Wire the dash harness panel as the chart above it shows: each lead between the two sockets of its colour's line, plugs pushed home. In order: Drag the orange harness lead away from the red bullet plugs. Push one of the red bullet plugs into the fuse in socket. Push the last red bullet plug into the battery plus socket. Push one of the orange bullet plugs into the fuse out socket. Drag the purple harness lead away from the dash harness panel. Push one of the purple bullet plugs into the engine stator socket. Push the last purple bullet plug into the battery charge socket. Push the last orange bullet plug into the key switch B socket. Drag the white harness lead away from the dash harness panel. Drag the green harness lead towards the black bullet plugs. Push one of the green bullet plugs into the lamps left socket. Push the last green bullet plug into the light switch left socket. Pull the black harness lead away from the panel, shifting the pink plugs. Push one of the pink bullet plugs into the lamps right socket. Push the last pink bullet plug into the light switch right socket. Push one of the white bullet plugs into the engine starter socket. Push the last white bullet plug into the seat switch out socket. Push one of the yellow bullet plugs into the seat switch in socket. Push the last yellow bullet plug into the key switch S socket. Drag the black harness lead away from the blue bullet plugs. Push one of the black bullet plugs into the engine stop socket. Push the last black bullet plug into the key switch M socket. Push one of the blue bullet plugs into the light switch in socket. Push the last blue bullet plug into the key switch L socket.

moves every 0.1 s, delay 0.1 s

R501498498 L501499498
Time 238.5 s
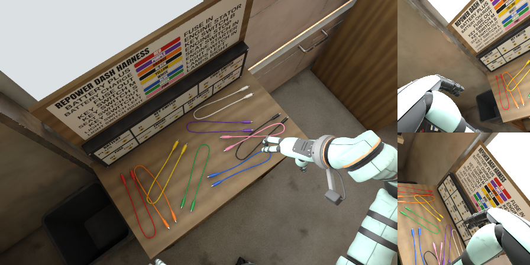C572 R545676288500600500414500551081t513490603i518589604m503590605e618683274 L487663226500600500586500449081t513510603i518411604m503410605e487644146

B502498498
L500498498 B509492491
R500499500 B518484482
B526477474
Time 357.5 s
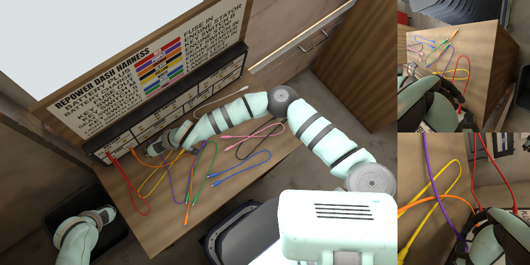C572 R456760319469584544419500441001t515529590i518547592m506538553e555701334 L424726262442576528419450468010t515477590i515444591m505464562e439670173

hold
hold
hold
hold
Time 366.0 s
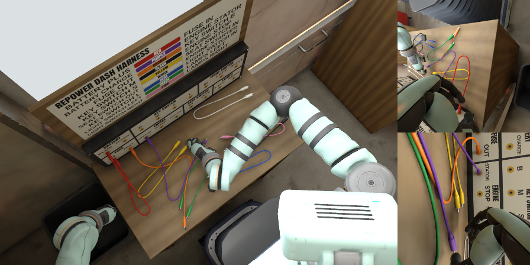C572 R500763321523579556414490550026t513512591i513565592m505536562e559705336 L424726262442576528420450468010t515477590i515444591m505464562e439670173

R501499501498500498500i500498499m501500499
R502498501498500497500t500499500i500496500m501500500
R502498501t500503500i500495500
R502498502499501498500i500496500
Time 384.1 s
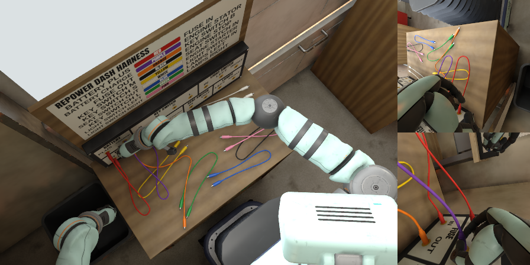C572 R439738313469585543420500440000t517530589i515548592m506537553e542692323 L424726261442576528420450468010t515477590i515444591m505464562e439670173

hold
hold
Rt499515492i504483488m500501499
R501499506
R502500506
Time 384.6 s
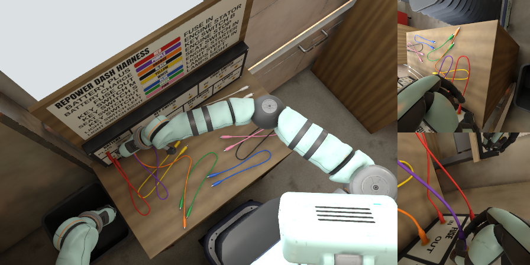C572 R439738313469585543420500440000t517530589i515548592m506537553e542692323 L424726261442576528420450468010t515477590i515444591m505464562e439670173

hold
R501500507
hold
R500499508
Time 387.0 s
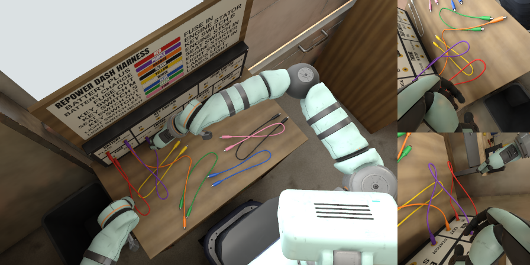C572 R469729319472586543428511432011t514523590i514556591m506536561e566681341 L438732259443578472466447422010t515477590i515444591m505464562e434671186

R559498528501494492500 L519505498501477502500
R560498528502495492500 L519505498501477502500
R560498528502495492500 L519504499502477502500
R559498528502496493500 L520504498502477503500
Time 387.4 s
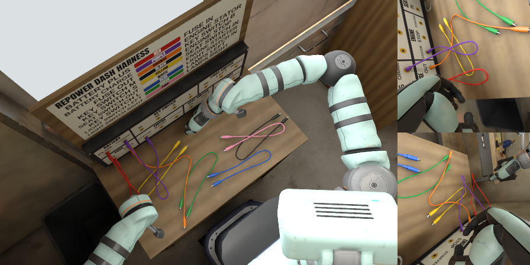C572 R495728332477587543436520426011t514523590i514556591m506536562e589679348 L446735258454576455498448415010t515477590i515444591m505464562e432672194

R559498529503497493500e550493498 L520504498502477503500
R559498529504497493500e549492494 L520503498502477504500
R559498528504498494500e548493490 L520502498502477505500
R559498528504499495500e548492486 L520502498502477505500
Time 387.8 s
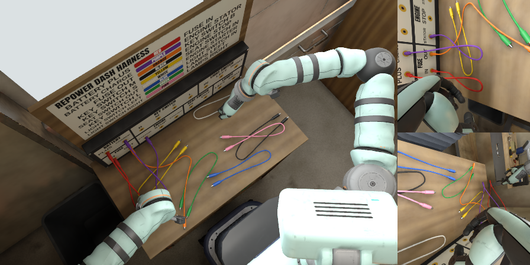C572 R521728345482587547442529424011t514523590i514556591m506536562e612677347 L454738257468576443530451418010t515477590i515444591m505464562e432671206

R560498528506499495500 L521502498503477506500
R559498527507500495500 L521502498503476507500
R557498526507501496500 L522503498503475507500
R553498525508501497500 L522504498503475508500
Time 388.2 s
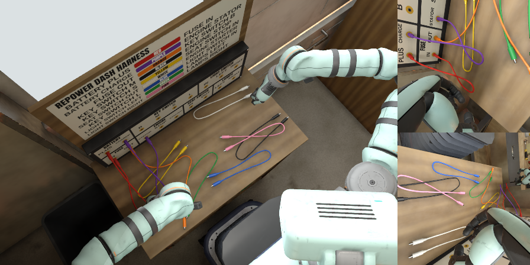C572 R547728357487583554445539426011t514523590i514556591m506536562e634673339 L464739256483576437561458433010t515477590i515444591m505464562e436666221

R545498521508501497500 L521506498502474510500
R535497515506501498500 L521507497502474511500
R523497510504501499500 L521511497503474513500
R513498505 L521515498503474514500e541488547
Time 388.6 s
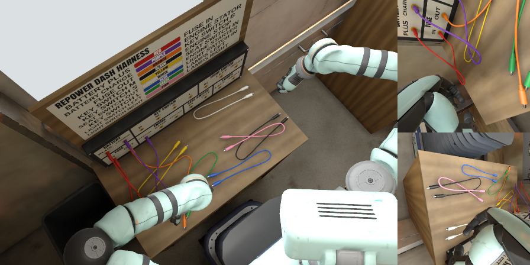C572 R566727367490578562445548431011t514523590i514556591m506536562e647670329 L474742255496577436588472461010t515477590i515444591m505464562e445659239

R506498501 L519519498503476514500e546489545
R502498500 L516522498503479513500e545500540
L511524498502485510500e534508531
L506524498501490506500e525513523
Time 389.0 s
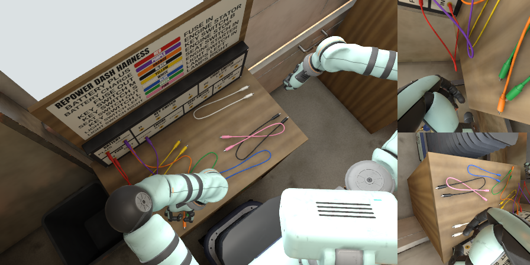C572 R570727369491577563445549432011t514523590i514556591m506536562e649669327 L482751255502579439600494495010t515477590i515444591m505464562e465656259

L503518498501495503500e517510515
L501512499
R500498498501500500500
L500501498
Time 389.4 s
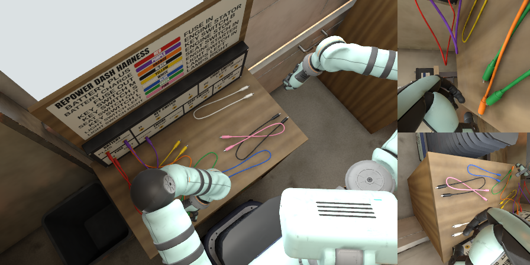C572 R570727369491577563445549432011t514523590i514556591m506536562e649669327 L484760255503580440600500505010t515477590i515444591m505464562e473661266

L500499499
hold
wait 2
R499498498 L499499498
R498497498
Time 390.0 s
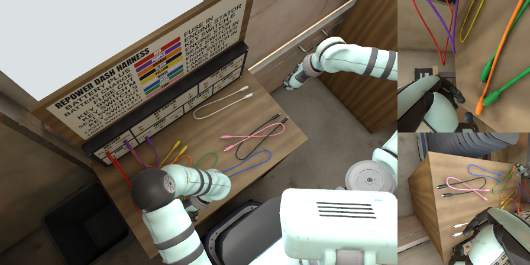C572 R570727369491576564445550433011t514523590i514556591m506536562e649669327 L484761255503580440600500504010t515477590i515444591m505464562e473661267

L499499498
hold
hold
hold
L499503498500499502500e508502505
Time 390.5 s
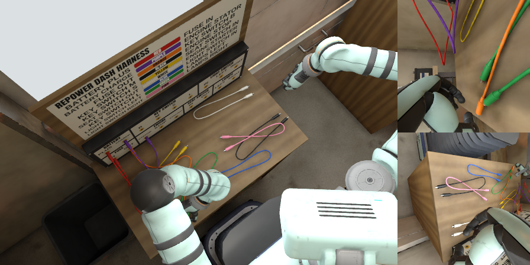C572 R570727369491576564445550433011t514523590i514556591m506536562e649669327 L484761255503580440600500504010t515477590i515444591m505464562e473661266

L499508497500498504500e515503509
L500510498e513509509
L500511498e506509506
R499499498 L499510498e502509504
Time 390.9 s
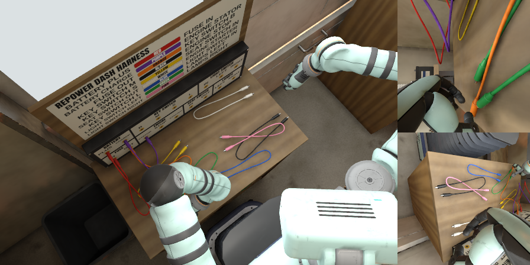C572 R570727369491576564445550433011t514523590i514556591m506536562e649669327 L484764254501580440600503506010t515477590i515444591m505464562e477663269

R499498498 L499506499e500507502
L500504498
L500502499
L500501499
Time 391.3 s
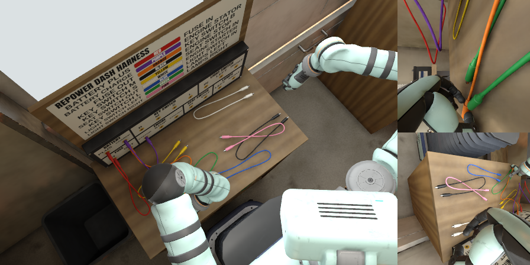C572 R570727369491576564445550433011t514523590i514556591m506536562e649669327 L484768254501580440600503506010t515477590i515444591m505464562e478666271

Lt500500501i499500500
hold
hold
Lt501496501i501505500
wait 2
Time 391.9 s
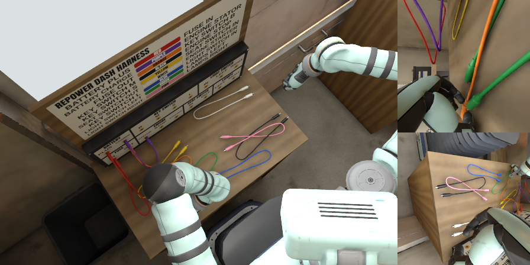C572 R570727369491576564445550433011t514523590i514556591m506536562e649669327 L484768254501580440600503506008t514475590i515446592m505464562e478666271

Li500505500
Lt501498500i500505500
hold
Lt501498500i501505500
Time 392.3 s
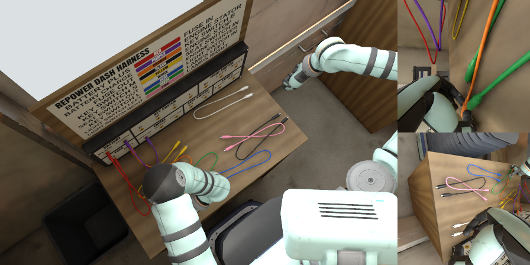C572 R570727369491576564445550433011t514523590i514556591m506536562e649669327 L484768254501580440600503506003t514473590i515450591m505464562e478666271

Lt501501500i500501500
Lt501498498i501504498m500500499
Lt501495497i501506497m500500497
Li501506497
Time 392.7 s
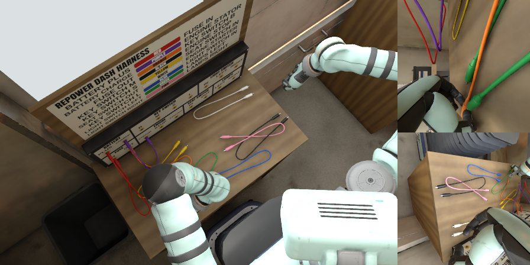C572 R570727369491576564445550433011t514523590i514556591m506536562e649669327 L484768254501580440600503506002t514472590i516452591m505464562e478666271

Lt501494498i501507498m500500497
Lm500500497
Li501507497
Lt501493498m500500497
hold
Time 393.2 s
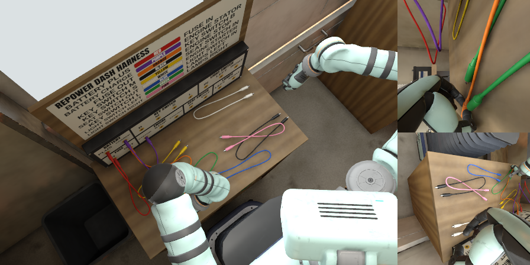C572 R570727369491576564445550433011t514523590i514556591m506536562e649669327 L484768254501580440600503506002t514472590i515453591m505464557e478666271

hold
Lm500500498
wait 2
L500496499t502489495i503511494m500499499
L500490499t503484491i504516490
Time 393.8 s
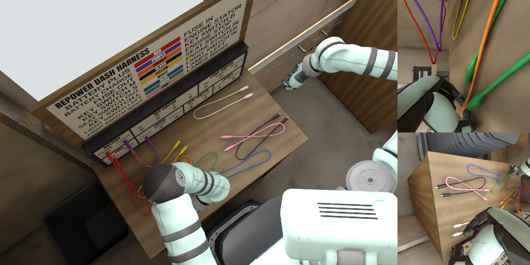C572 R570727369491576564445550433011t514523590i514556591m506536562e649669327 L484768254501580440600503506001t514472590i515452592m505464554e478666271

L500479500500501499500t502485491i503515490
L499468501499503497500t501489494i502511493m500499499
L497458504497506493500t501491496i502509495
L497451506496509490500t501489495i501510494e483462470
